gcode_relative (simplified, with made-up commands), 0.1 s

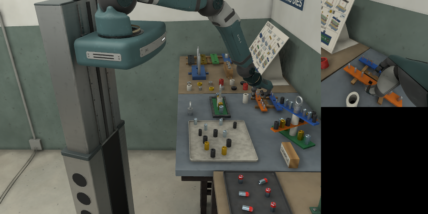R 459 568 41, -16 38 -91, 92 40 0, 21, tips 15 21 124, 16 72 126, 6 43 74. Base. Camera 507 -787 662, -34 82 -46, 93 36 -4

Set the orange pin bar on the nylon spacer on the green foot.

G91 G1 X0.4 Y0.2 Z-5.3 A0.0 B0.0 C0.0 S21.5
